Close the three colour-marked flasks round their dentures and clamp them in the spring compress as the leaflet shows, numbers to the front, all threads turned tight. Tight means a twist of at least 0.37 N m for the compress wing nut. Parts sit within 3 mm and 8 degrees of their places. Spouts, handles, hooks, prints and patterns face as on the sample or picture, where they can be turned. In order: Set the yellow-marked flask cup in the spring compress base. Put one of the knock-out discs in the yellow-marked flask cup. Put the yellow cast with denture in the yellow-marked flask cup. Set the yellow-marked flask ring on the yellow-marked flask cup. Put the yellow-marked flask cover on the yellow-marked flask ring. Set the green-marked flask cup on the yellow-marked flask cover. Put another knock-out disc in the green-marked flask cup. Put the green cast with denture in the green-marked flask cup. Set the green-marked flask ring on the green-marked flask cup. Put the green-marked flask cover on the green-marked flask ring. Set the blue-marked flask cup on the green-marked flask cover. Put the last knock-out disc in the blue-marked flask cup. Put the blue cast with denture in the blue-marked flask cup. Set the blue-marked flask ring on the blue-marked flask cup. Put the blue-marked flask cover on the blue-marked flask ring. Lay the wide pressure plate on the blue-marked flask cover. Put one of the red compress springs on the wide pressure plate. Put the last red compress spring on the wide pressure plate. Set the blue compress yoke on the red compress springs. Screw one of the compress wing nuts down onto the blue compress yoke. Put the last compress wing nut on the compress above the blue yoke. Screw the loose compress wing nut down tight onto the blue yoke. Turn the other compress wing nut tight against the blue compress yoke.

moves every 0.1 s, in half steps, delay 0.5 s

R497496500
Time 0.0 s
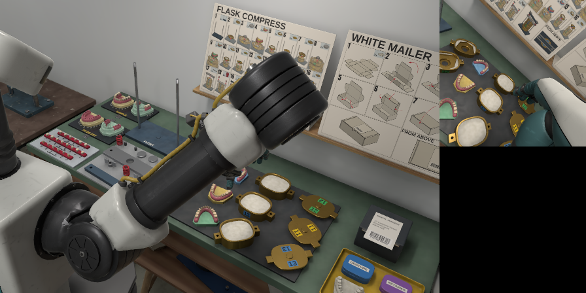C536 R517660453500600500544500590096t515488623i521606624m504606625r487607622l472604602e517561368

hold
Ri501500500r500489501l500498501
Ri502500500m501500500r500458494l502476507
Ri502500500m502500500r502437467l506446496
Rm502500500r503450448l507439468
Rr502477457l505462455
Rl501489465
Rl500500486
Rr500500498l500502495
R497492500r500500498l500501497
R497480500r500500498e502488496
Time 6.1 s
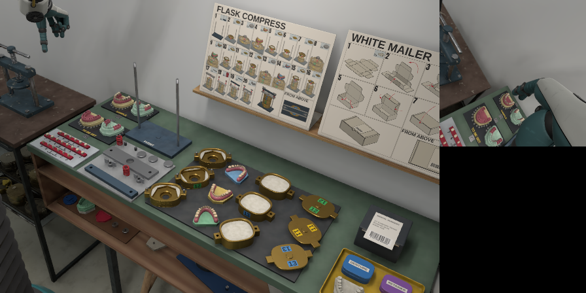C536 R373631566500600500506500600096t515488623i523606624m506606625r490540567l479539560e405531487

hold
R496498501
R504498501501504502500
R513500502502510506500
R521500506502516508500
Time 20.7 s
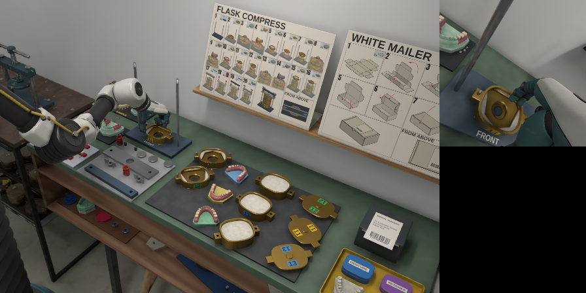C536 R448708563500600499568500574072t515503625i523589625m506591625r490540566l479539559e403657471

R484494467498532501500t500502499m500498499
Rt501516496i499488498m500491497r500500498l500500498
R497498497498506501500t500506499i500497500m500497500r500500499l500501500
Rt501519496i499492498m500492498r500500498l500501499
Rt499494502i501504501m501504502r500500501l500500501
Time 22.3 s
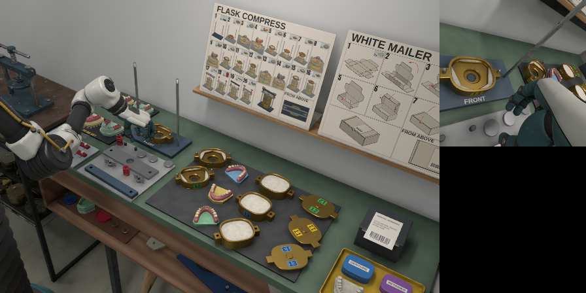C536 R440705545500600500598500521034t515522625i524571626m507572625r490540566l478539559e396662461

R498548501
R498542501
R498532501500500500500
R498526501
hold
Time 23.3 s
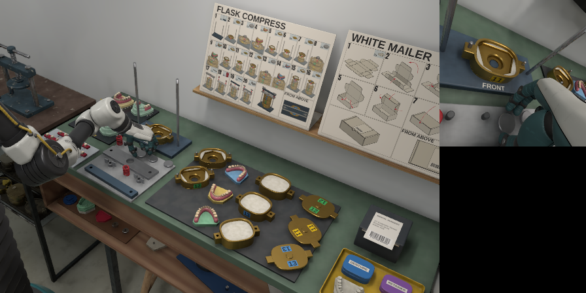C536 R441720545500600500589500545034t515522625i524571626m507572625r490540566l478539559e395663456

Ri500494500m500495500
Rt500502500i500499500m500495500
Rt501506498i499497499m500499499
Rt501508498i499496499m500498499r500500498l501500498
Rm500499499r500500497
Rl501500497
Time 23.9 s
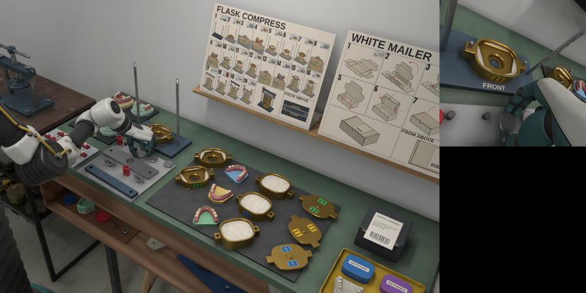C536 R441720545500600500589500545028t515525625i524567626m507568625r490540566l478539559e395663457

Rr500500497
hold
Rr500501498l500501498
R498488501500498500500
R498470501
R503452510499488498500
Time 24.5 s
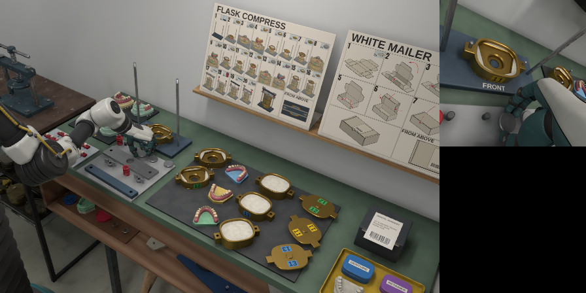C536 R441720546500600500589500545027t515525625i524567626m507567625r490540562l479539556e395663457

R509438522499472498500
R513442536500452500500
R518454547500436500500
R520472553500426500500
R523484556500422500500
R523492556501424502500
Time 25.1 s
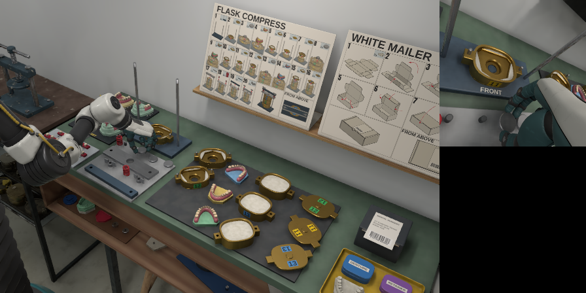C536 R441715546501600500587500549027t515525625i524567626m507567625r490541561l479540555e397662456

R522496554501426502500
R522498552500428500500
R519502549500432500500
R517506545502438499500
R511510536502450499500
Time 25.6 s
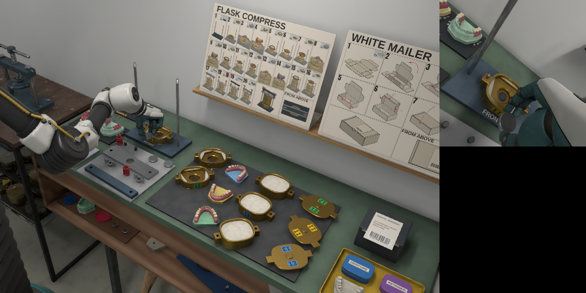C536 R446708558500600499550500587027t515525625i524567626m507567625r490541561l479540555e408654459

R505512524502466499500
R498506509500482500500
R498500501
hold
hold
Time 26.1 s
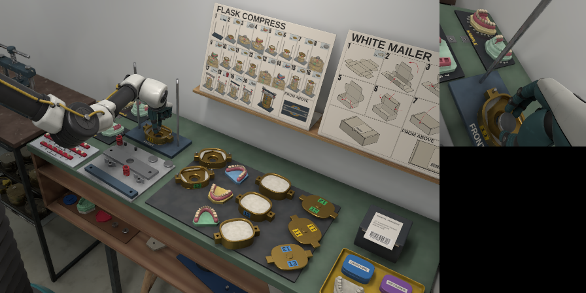C536 R451709569500600500498500600027t515525625i524567626m507567625r490541561l479540555e411648476

hold
hold
hold
hold
R496496499t500506499i500495499m500497499r500501499
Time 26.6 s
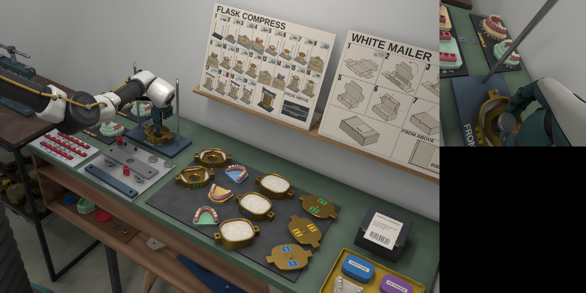C536 R452711572500600500486500599027t515525625i524567626m507567625r490541561l479540555e410645486

R496500499
R496504499
R497508497
R497508497
R498508499
R498508499
R498508499
R497506497
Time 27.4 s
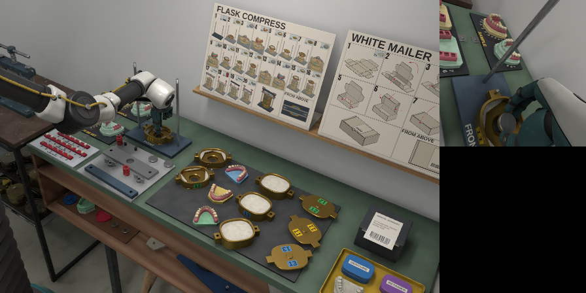C536 R452712572500600500486500599027t514525625i525567626m507567625r490542560l479540554e410645486

hold
R497496497501500498500
hold
R497496497
R498496499500500500500i499496499m499498499
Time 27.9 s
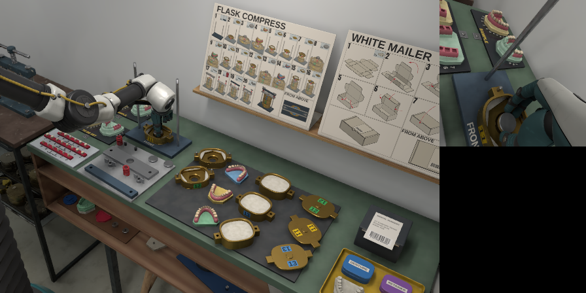C536 R452715572500600500486500599027t514525625i525566626m507567625r490542560l479540554e409645488

R498494499t500503500i500498500m500499500
R498490499t500499500i500501500m500501500
R498488499t500497500i500503500m501503500
Rt500496500i500504500m500504500
Rt500497500i500505500
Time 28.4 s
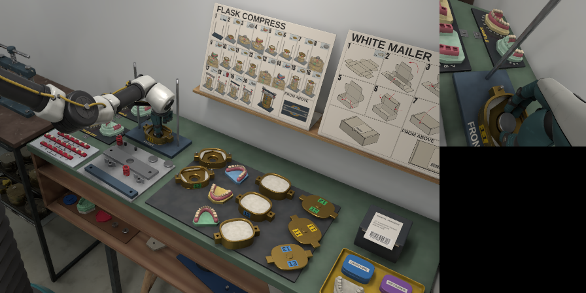C536 R452716572501600500486500599027t514525625i525566626m507567625r490542560l479540554e408645488

Rt501499500i500503500r500500502l500500502
Rt501501500r500500503
Ri499499500r499500503
Rl500500502
R497496497r500500502
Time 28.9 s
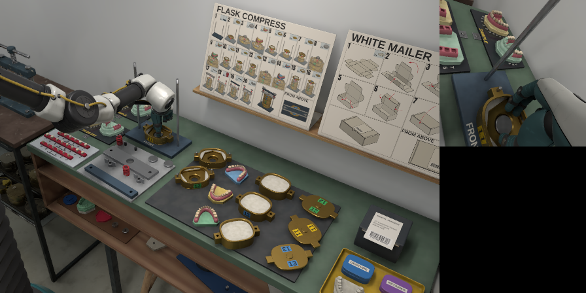C536 R452715572500600500486500599034t514522625i525570626m507570625r490542560l479540554e409645488

R496496495i500500499r500500502l500500502
hold
Rr500499501
Rr500499501l501499501
hold
R497490497
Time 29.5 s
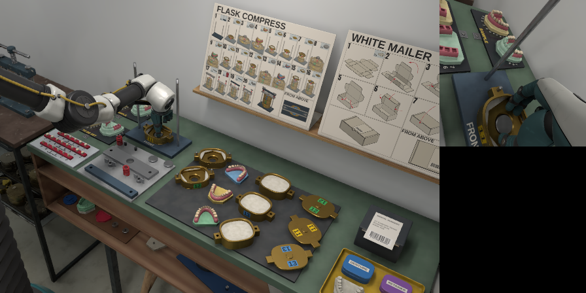C536 R452715572500600500486500599034t515522625i524571626m507571625r490541564l478540558e409645488

R496474493500504500500
R494460481499510498500
R487460456499520498500
R481468435500530500500t500502499i500499500m500498500
R474476418501540502500i500498500
R471482410501546502500m500499500
R468486405500550500500
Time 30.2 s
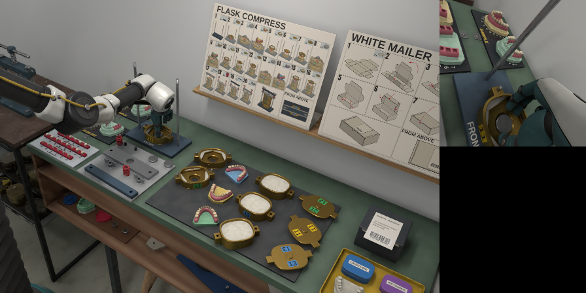C536 R452713571500600500487500599034t515522625i524571625m507571625r490540566l479539559e409646486

R468488407500550500500
R470490411501548502500
R474492420501542502500
R479494435501536502500
R484494461500522500500
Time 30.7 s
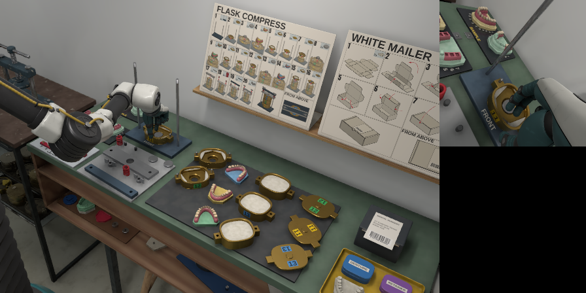C536 R448707557501600500512500599031t515524624i524570625m507570625r490540566l479539559e417646459

R492496486500510500500
hold
hold
hold
hold
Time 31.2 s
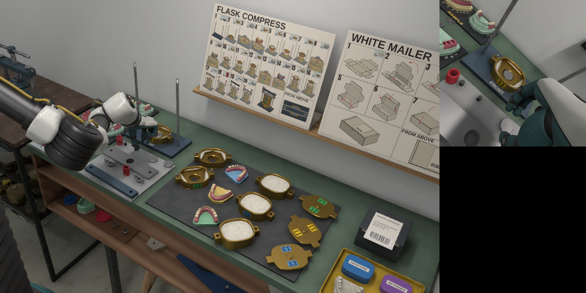C536 R442705537501600500546500589031t515524624i524569625m507570625r490540566l479539559e424632438

hold
R499498502
hold
hold
hold
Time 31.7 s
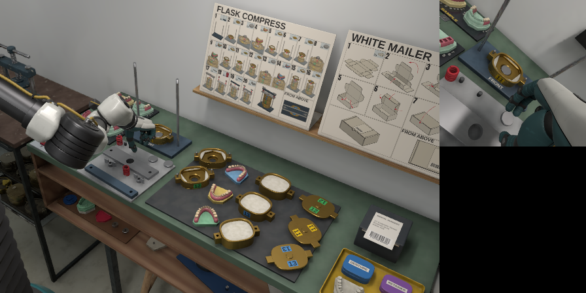C536 R441705535501600500550500587031t515524624i524569625m507570625r490540566l479539559e425630437

hold
B499498500
B497494500
B494489500
B491485500
B489482500
B487478500
B485474500
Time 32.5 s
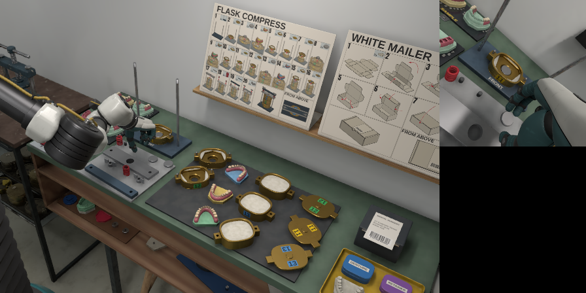C536 R441705535501600500550500587031t515524624i524569625m507570625r490540566l479539559e425631437

B483471500
B482469500
B481466500
B480464500
B479463500
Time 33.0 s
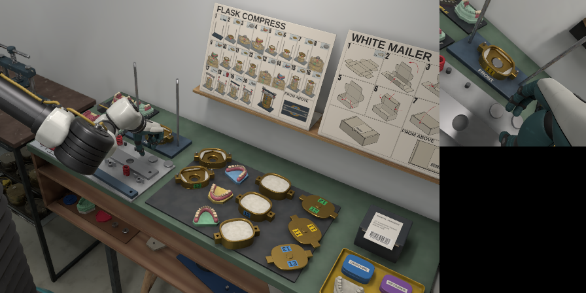C536 R449705530501600500550500587031t515524624i524569625m507570625r490540566l479539559e432631432

B479463500
B479462500
B479463500
B479463500
B479465500
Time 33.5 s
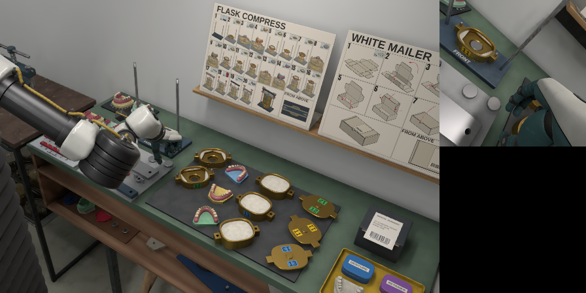C536 R465705520501600500550500587031t515524624i524569625m507570625r490540566l479539559e448631422

B480466500
B482469500
B484471500
B485474500
B487477500
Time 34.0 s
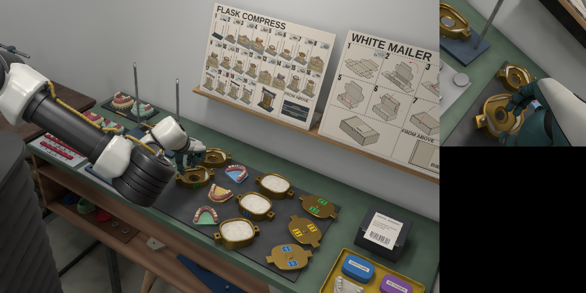C536 R483705508501600500550500587031t515524624i524569625m507570625r490540566l479539559e467631410

B489482500
B492486500
B494490500
B497494500
hold
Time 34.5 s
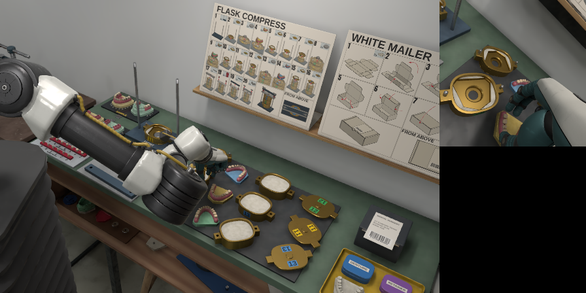C536 R498705498501600500550500587031t515524624i524569625m507570625r490540566l479539559e482631400

hold
hold
hold
hold
R502522501
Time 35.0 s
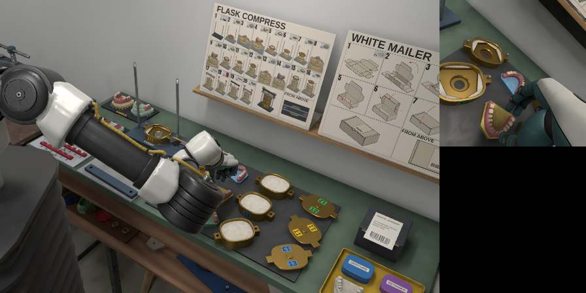C536 R505705494501600500550500587031t515524624i524569625m507570625r490540566l479539559e489631396

R505546503
R501560502501500502500
R499550502t500503500i500496500m500495500
R496532501
R498514501t500503500i500496500m500495500
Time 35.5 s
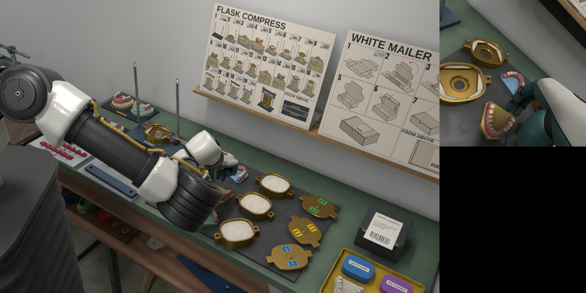C536 R505705494501600500550500587031t515524624i524569625m507570625r490540566l479539559e489631396

Rt500503500i500496500m500495500
R500498500t500503500i500496500m500495500
Rt500498500i500496500m500495500
Ri500496500m500495500
Ri500496500m500495500
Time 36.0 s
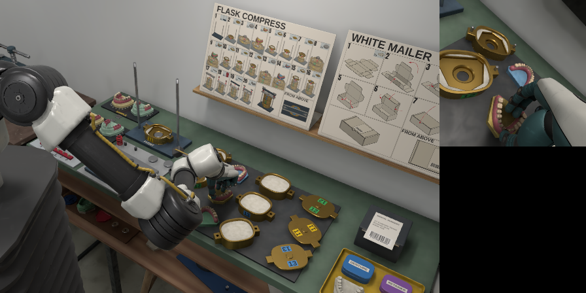C536 R505716494500600500549500587025t515526624i524567625m507566625r490540566l479539559e479645397

Ri500496500m500494499
Ri500496500m500494499
Ri500496500m500494500
Ri500495500
Ri500495500m499500500
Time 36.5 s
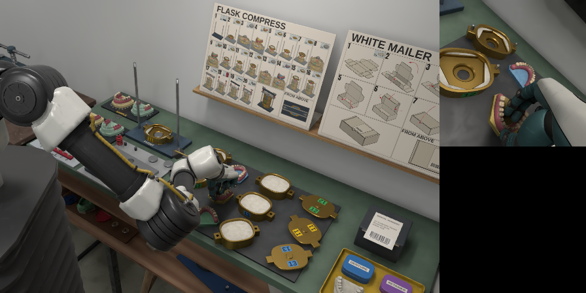C536 R506717494500600500549500587018t515526624i524561625m507559626r490540566l479539559e478645397

Rt500503500i500499500m500498499
Rt500508499i499498499m499496498r500500499l500500499
Rt501509499r500500497l500500497
Rt501510499i499497499m499494498
Rt501510498i499496498m500493497r500500497l501500497
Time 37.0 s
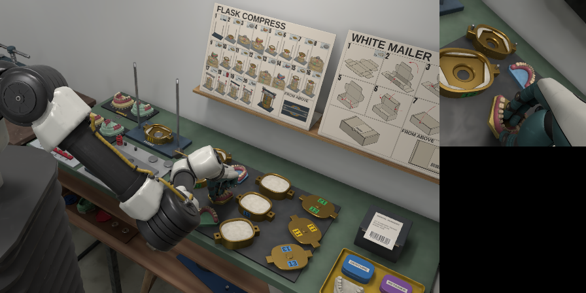C536 R506717494500600500549500587014t515525624i524555625m507552626r490540566l479539559e478645397

Rt500511498i499495499m500492497r500500497l501501498
Rt500512497i499494498m499491496l501501498
Rt500513497r500500497l500500498
R498496501t500515496l500500498
R497480503t500516496i499494498m500491496r500501497l500500498
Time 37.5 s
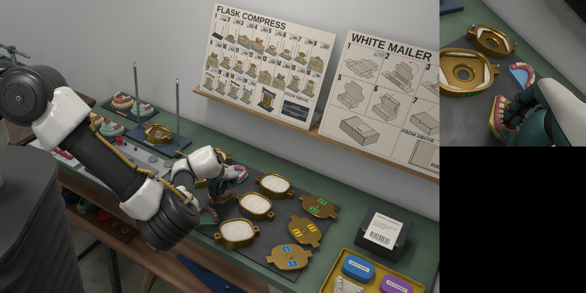C536 R506716494500600500549500587010t515527624i523553625m506551626r490540563l479539557e479645397

R492462509m500491495l500501498
R473442529t501517495m499490494
R449436553t501518495i498493497m498489494r500501499l500501499
R425444576t501519494l500501499
R410462591m500489494r500501499
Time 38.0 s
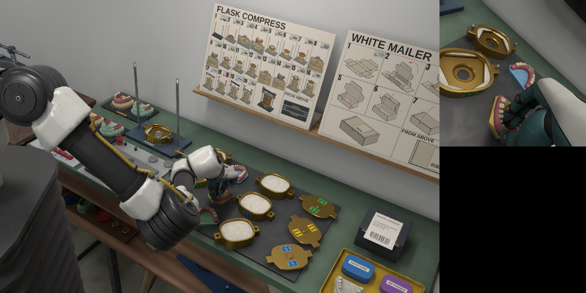C536 R506716494500600500549500587009t515527625i523552625m505550626r490540559l479540554e479645397

R400480600r499501499
R400490605
R399494603
R401496602
R400496600500502500500
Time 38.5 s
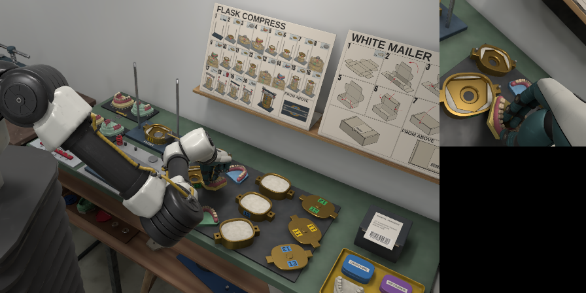C536 R498706502500600500550500587009t515527625i523552625m505550626r490542557l478541551e478647401

R402496600
R402494600
R404494599i498494497m496488493
R410496604
R422496604
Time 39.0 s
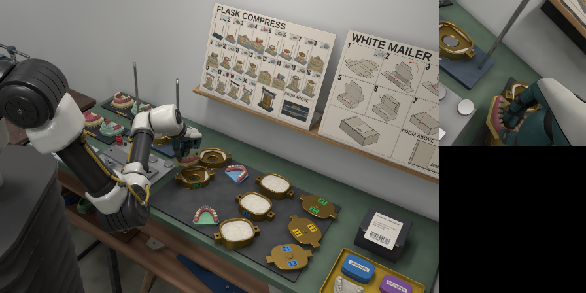C536 R475704526500600500550500587008t516527624i524551625m509550626r490543556l478542551e447667426

R453496595
R485496584
R510504564
R519510542t499518495i499494498
R516510520
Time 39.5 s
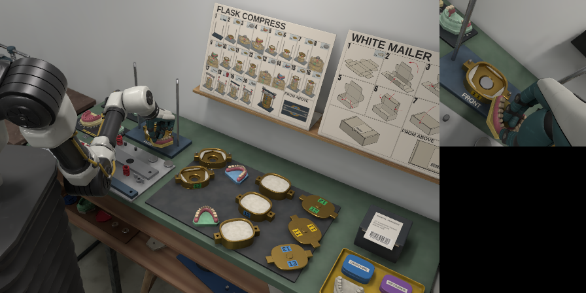C536 R453704550500600500550501586008t516528624i523552625m509550626r489543556l478542551e423665451

hold
hold
hold
hold
hold
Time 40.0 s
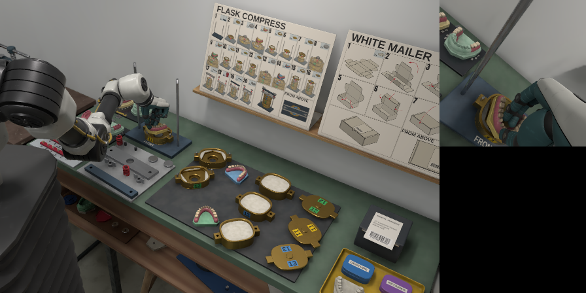C536 R449705569500600499550501587008t516528624i523552625m508550626r489543556l478542551e421654469

Ri499495498m496487492
R498500499
R498504499499498498500
R498508499
R499506498
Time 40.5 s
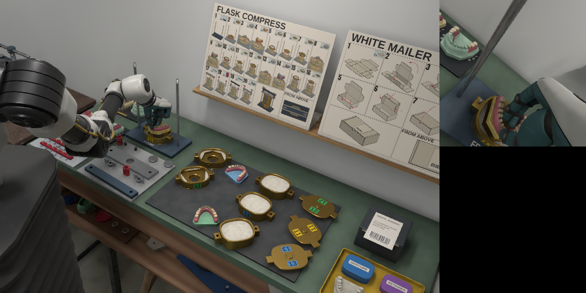C536 R450706569500600500550500586008t516527624i524552625m508550626r489543556l478542551e421653470

R499508496
R499506498t498519494i499496498
R497508497
R498506499
R498506499
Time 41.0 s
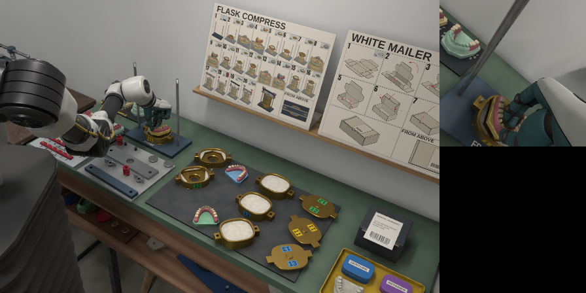C536 R450708570500600500549500587008t516527624i524552625m508550626r489543556l478542551e421653470

R498506499
R499502498502500499500i499497499m496486492
hold
R499498498
hold
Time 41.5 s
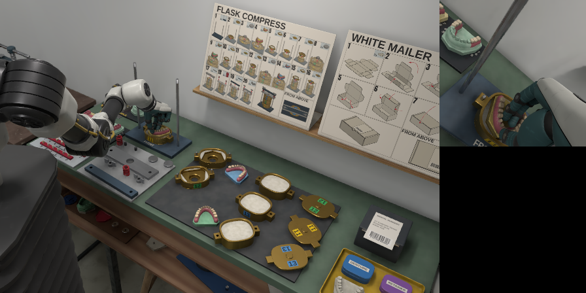C536 R450711569500600499550500587008t516528624i524552625m508550626r489543556l478542551e421652470

hold
Rt499511498i500499500m499493496
R498496499t500501500i500499500m500499500
Rt500498500i500502500m500502500
R498496499t500497500i500504500m500504500
Rt500493499i501513500m501513499r500499502l500499501
Rt499492499i500517500m499519499l501498503
Rt499495500i500512501m499514500r500498506l501498505
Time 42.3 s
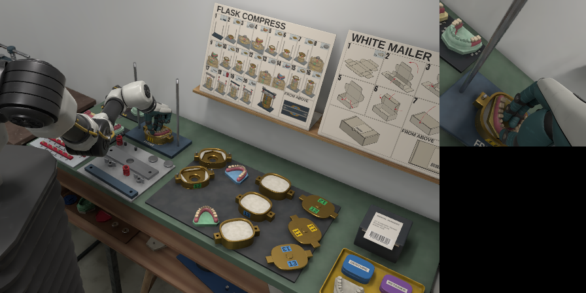C536 R450712570500600500550500587009t516527625i524552625m508549626r489543556l478542551e422652470

Rt499503500i499505500m499506500r500499504
Rt500507500
Rt500507500r500500502l500500502
Rm499500500
R499496496r500500502l500500502
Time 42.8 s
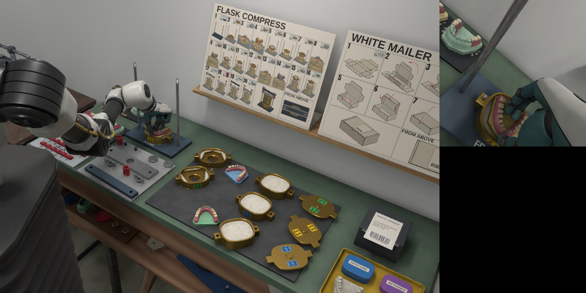C536 R450712570500600500550500587032t515519624i524566625m507565625r490541558l478540553e422652470

Rr500500502
Rr500500502l501500502
Rr500500502
hold
hold
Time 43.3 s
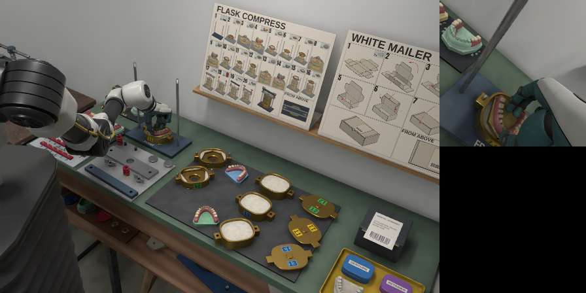C536 R450712570500600500550500587028t515525624i524568625m506568625r490540563l478539557e421652470

R496474495
R494454485t500501500
R488448460500502500500
R489460426500504500500t500493500i500507500m500506500
R500474394500504500500t500481500i500519500m500518500
R522482377500504500500t500470500i500529500m500529500
R552490378500506500500t500474500i500523501m500526500
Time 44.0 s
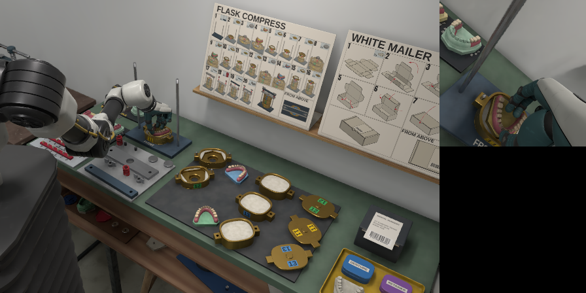C536 R450709569500600500550500587028t515525624i524568625m506568625r490541566l479539560e421653470

R578494391498506501500t500484499
R602496416498508501500i500506499
R616500433498508501500
R624500447500508500500t500499500i500502500
R626502453500506500500
